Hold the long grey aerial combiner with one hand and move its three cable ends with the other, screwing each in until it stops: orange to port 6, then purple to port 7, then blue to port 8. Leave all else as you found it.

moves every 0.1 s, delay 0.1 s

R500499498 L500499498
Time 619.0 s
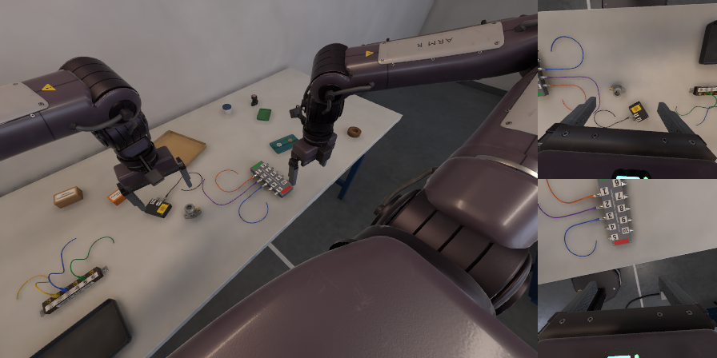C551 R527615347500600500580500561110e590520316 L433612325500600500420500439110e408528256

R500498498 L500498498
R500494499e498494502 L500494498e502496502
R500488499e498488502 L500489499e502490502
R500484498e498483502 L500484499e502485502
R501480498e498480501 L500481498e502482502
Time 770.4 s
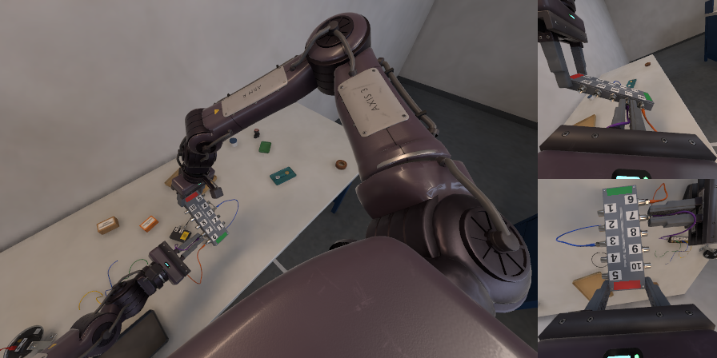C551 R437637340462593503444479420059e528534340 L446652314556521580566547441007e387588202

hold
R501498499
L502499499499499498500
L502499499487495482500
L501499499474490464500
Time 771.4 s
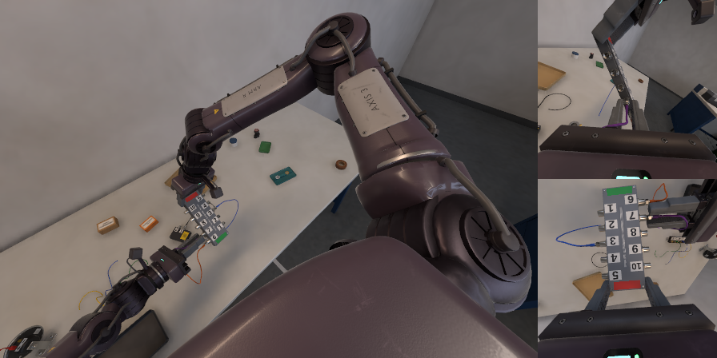C551 R437637340462593502444479420059e528534340 L446652314556521580577452459014e390593197

L501499499467488453500
L501500499466487453500
L501499499467487453500
L501499499467487453500
L501499499467488453500
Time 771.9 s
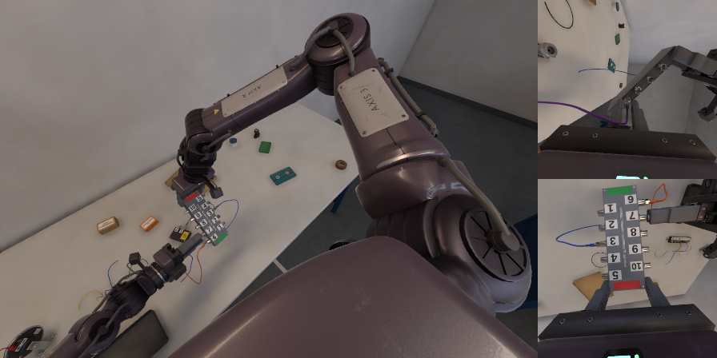C551 R437637340462593502444479420059e528534340 L446652314556521580506402521014e393598193

L501499500467488453500
L501499500467488453500e507508498
L501499499466488453500
L501499499466488453500
L501499499467487454500
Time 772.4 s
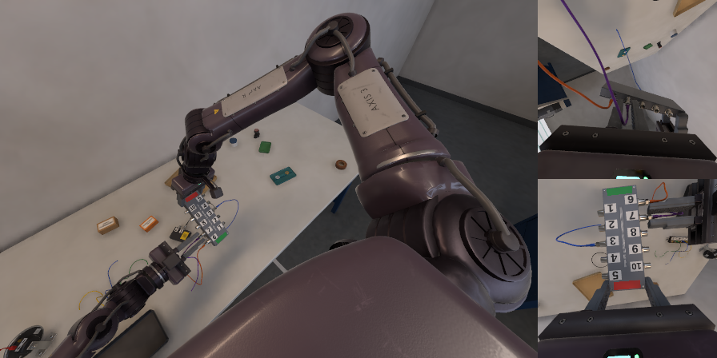C551 R437637340462593502444479420059e528534340 L446652314556521580428464560014e398603190

L501500499467487454500
L501500499467488453500
L501499499467488453500
L500499499467488453500
L501499499467487453500e513510500
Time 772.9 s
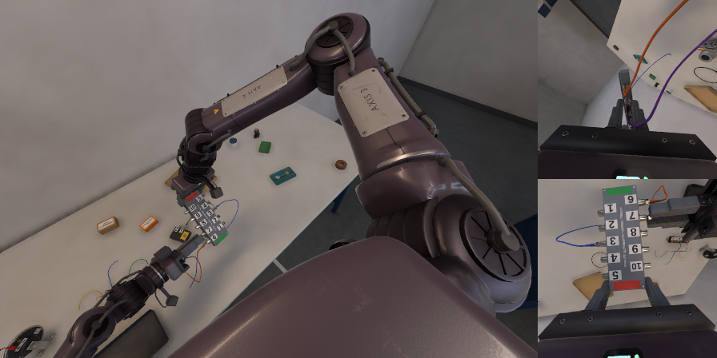C551 R437637340462593503444479420059e528534340 L446652314556521580431566531014e405609187

L501500499466487453500
L501499499467488453500
L501499500467488453500
L501499500467488453500
L501499499467487454500
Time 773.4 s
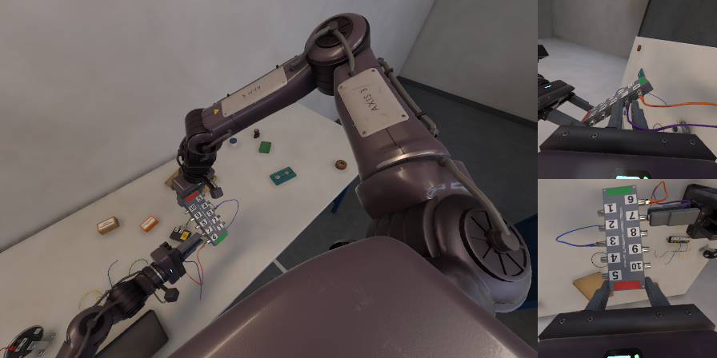C551 R437637340462593502444479420059e528534340 L446652314556521580512593466014e414615186

L501500499468488456500e515509503
L501499499480492471500
L501499499493497489500
hold
hold
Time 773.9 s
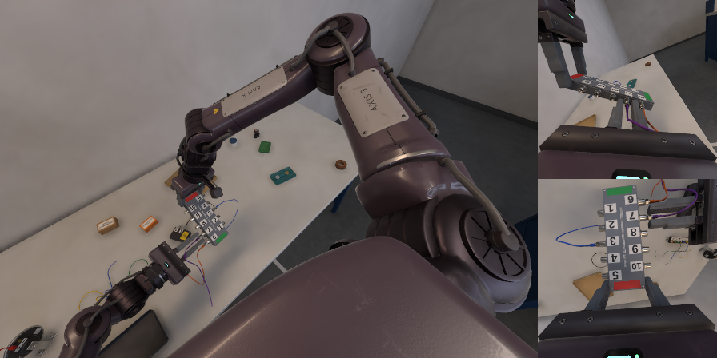C551 R437637340462593502444479420059e528534340 L446652314556521580566547441014e421619186

hold
hold
hold
hold
hold
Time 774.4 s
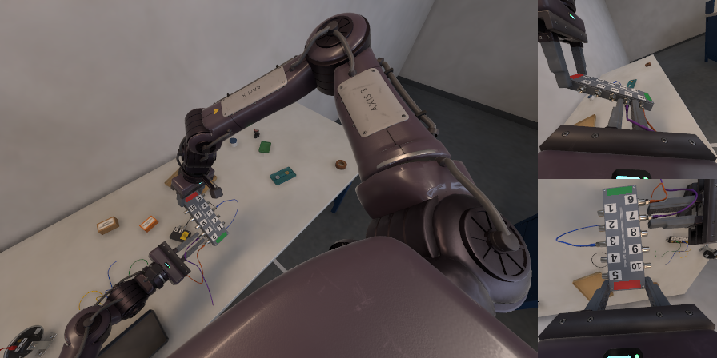C551 R437637340462593502444479420059e528534340 L446652314556521580566547441014e421619186

hold
hold
hold
L500499499500500500486
hold
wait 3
